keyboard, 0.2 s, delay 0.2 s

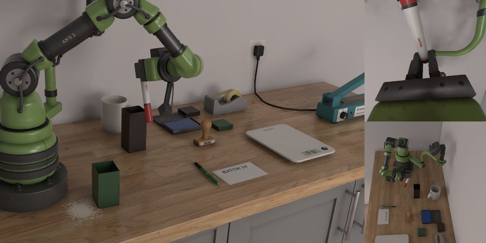R -75 337 1156, -62 30 73, -77 -3 -64, 16. Camera 580, 2 38 93, 100 -6 0

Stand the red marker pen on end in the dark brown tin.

> a4 r3 w8 i2 j2 x5
